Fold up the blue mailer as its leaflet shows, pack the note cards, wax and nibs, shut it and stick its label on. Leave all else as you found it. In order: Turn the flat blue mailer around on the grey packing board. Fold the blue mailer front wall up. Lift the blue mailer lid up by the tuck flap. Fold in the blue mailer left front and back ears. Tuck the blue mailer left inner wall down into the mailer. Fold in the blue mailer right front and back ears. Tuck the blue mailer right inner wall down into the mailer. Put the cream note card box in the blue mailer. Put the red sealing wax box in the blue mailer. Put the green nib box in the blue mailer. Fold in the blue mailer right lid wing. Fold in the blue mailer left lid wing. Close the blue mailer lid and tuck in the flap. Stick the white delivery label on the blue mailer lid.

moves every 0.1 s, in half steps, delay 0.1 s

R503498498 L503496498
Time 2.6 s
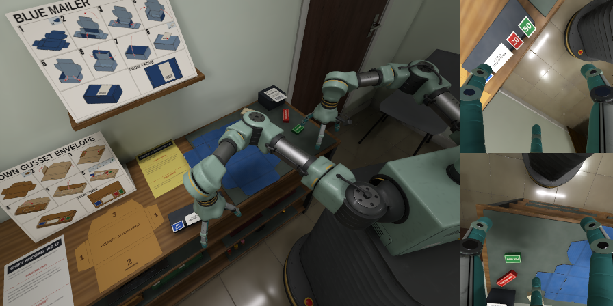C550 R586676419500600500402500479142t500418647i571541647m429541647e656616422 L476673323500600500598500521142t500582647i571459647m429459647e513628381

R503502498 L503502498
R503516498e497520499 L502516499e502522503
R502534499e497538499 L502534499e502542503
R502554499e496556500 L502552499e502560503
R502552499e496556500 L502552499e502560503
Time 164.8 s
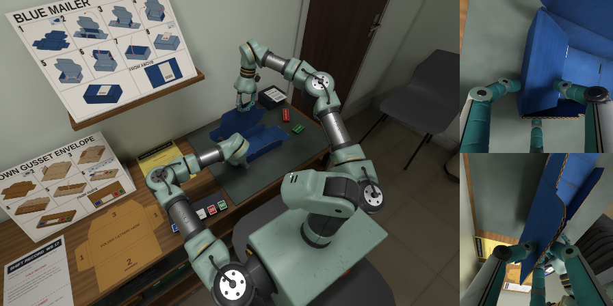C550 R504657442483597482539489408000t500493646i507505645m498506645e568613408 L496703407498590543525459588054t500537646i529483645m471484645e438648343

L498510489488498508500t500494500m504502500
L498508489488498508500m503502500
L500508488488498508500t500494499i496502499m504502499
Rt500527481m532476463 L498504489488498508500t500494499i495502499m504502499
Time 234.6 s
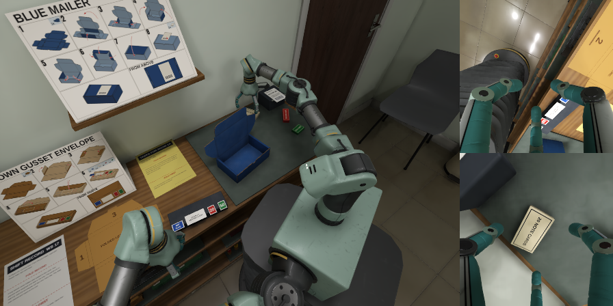C550 R515695495500600500447500415112t500436647i555532647m445532647e563640443 L447671294500600500400500502051t500534646i529483646m471483646e436635228

R502496496
hold
hold
R499498498
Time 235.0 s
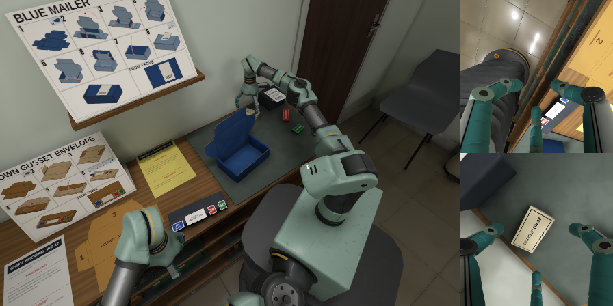C550 R516694495500600500447500415112t500436647i555532647m445532647e563640443 L447671294500600500400500502051t500534646i529483646m471483646e437635228

hold
hold
hold
R500518500t500505500i497498500m504498500
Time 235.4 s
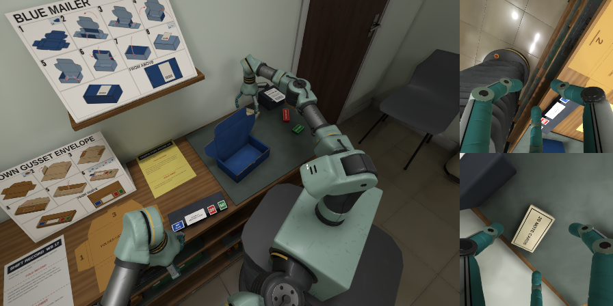C550 R515694495500600500447500415112t500436647i555532647m445532647e563640443 L447671294500600500400500502051t500534646i529483646m471483646e436635228

R498538504
R496554505m503498500
R498556504t500507500i491495500m509494500
R498556501t500501500i499499500m500499500
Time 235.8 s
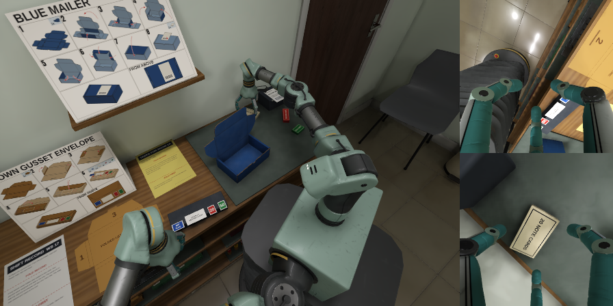C550 R515701496500600500447500415104t500440647i552530647m449530647e561643443 L447671294500600500400500502051t500534646i529483646m471483646e436635228

R502552499t500506500i490494500m510494500
R502536496t500497500i503502500m496502500
hold
hold
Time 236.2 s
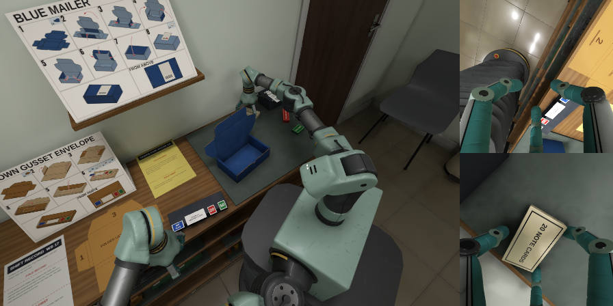C550 R514710497500600500447500415095t500443647i548527647m452527647e560649443 L447671294500600500400500502051t500534646i529483646m471483646e436635228

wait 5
R502496496
hold
hold
hold
Rt500510500i494497500m507496500
Rt500514500i491495500m510495500
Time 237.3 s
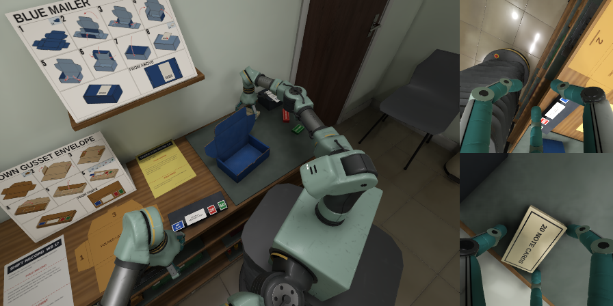C550 R514710496500600500447500415102t500441647i551529647m449529647e561649443 L447671294500600500400500502051t500534646i529483646m471483646e436635228

Ri491495500m510495500
Ri491494500m510494500
Rt500498500i490494500m510494500
Rt500500499i500499500m500499500
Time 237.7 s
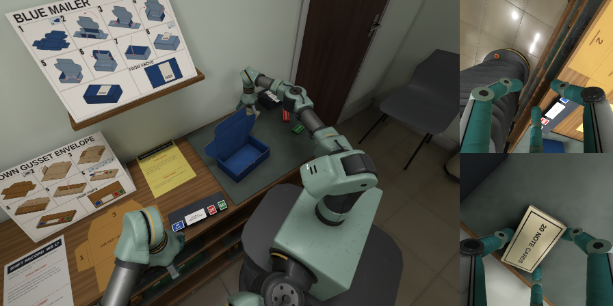C550 R514710496500600500447500415078t500452647i541524647m460524647e561649443 L447671294500600500400500502051t500534646i529483646m471483646e436635228

Rt500508499i497497499m503497499
Rt500515498i492494498m508494498
Rt500517497i487491496m513491496
Ri488490497m512490497
Rt500518497i488488497m512487497
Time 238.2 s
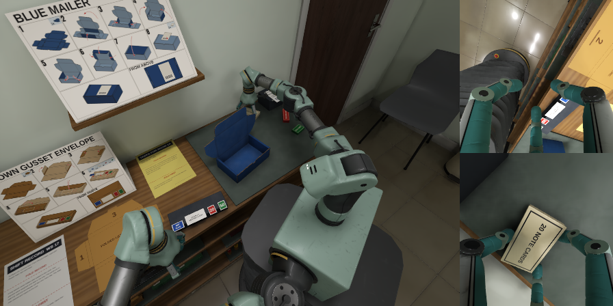C550 R514710496500600500447500415071t500454646i536523646m465523646e561649443 L447671294500600500400500502051t500534646i529483646m471483646e436635228

Rt500517497i491487497m509487497
Ri492487497m508487497
Ri488490496m512490496
hold
hold
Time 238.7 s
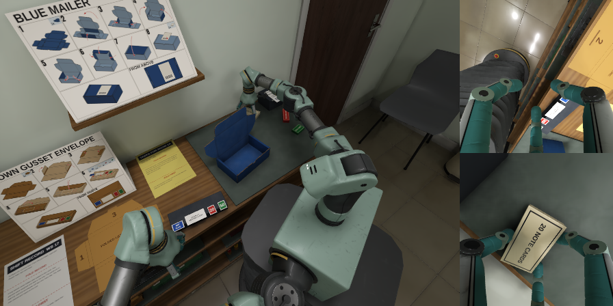C550 R514710496500600500447500415065t500454646i531522645m469523645e561649443 L447671294500600500400500502051t500534646i529483646m471483646e436635228

R507472496i493490498m508489498
R513428491500498500500i492490497m508489497
R533392481500494500500
R561386466500488500500
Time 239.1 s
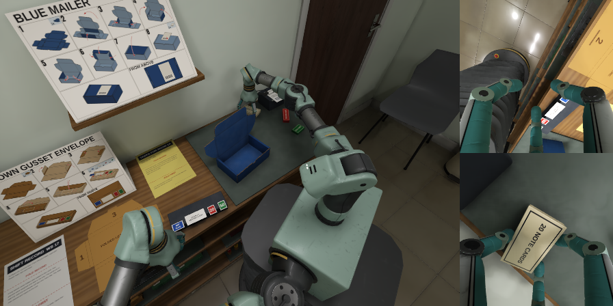C550 R515703496500600500448500415063t500454646i529522645m471522645e562647443 L447671294500600500400500502051t500534646i529483646m471483646e436635228

R587400454500482500500
R600410448500480500500
R598416442501476502500
R592420432500472500500
